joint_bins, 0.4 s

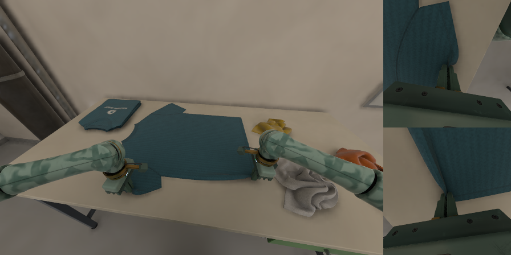R joints 68 44 -73 102 102 -108 1, 477 -217 835, 0 1 -100, 100 -2 0, 3. L joints 53 65 -65 127 99 -106 1, 366 280 836, 0 0 -100, -100 2 0, 3. Torso joints 296. Base. Head 7 40. Camera 167 10 1341, 76 9 -64, 12 -99 0

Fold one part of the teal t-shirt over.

132 129 128 130 134 124 131 1 142 132 131 133 149 116 134 1 128 128 128 128 128 128
